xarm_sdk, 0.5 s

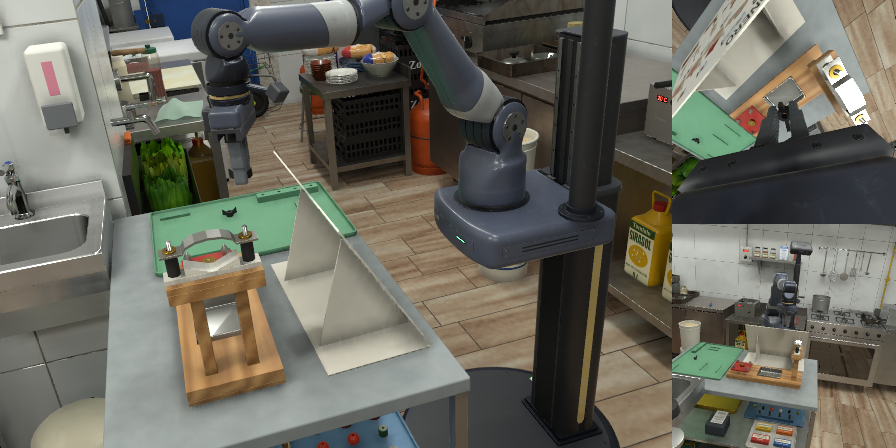R 611 180 1190, 0 0 -100, 35 94 0, 17. Base. Camera 700 1166 1556, -21 -88 -43, -96 27 -8
arm.set_servo_cartesian([610.6, 180.0, 1190.4, 179.8, -0.1, 159.5])
arm.set_gripper_position(132)
base.move(0.0, 0.0, 0.0)

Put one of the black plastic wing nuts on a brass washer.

arm.set_servo_cartesian([629.8, 261.4, 1176.0, 179.6, 0.0, 177.9])
arm.set_gripper_position(99)
base.move(0.0, -0.1, 0.0)
